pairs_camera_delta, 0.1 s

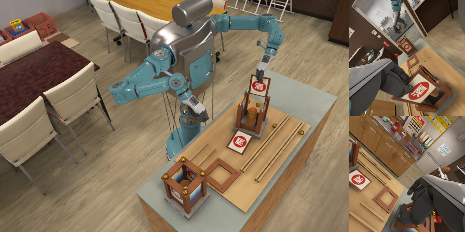R 115 16 1274, 9 68 73, 72 45 -52, 18, tips 17 24 107, 17 70 108, 6 44 75. L 470 -205 1443, 10 70 71, 54 -64 55, 0, tips 15 -39 124, 20 -54 125, 3 -52 125. Base. Camera 2101, -10 -68 -73

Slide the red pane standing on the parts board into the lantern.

R: grip=+1 thumb thumb_x=+0 thumb_y=+0 thumb_z=+0 index index_x=+0 index_y=+1 index_z=+0 middle middle_x=+0 middle_y=+0 middle_z=+0 | L: position x=+3 y=+20 z=+22 thumb thumb_x=-1 thumb_y=-17 thumb_z=-7 index index_x=+0 index_y=+10 index_z=-4 middle middle_x=+1 middle_y=+7 middle_z=-4
